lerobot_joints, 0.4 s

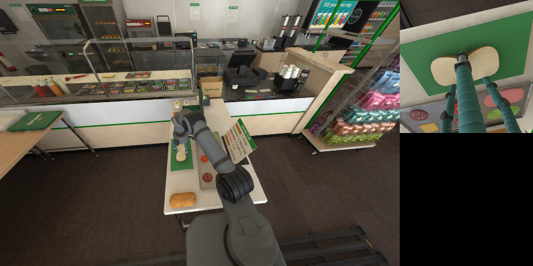R joints -6 -19 67 65 -15 56 -110, 646 217 37, 0 -1 -100, 86 51 -1, 81. Torso joints 846. Camera 21 160 843, 70 -8 -71, -11 -99 0
{"j1.pos": -6.3, "j2.pos": -18.8, "j3.pos": 67.2, "j4.pos": 64.9, "j5.pos": -15.4, "j6.pos": 56.2, "j7.pos": -110.3, "grip.pos": 63, "t1.pos": 846.1}

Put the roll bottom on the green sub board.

{"j1.pos": -6.4, "j2.pos": -18.7, "j3.pos": 68.6, "j4.pos": 64.3, "j5.pos": -15.1, "j6.pos": 55.3, "j7.pos": -110.5, "grip.pos": 92, "t1.pos": 846.1}
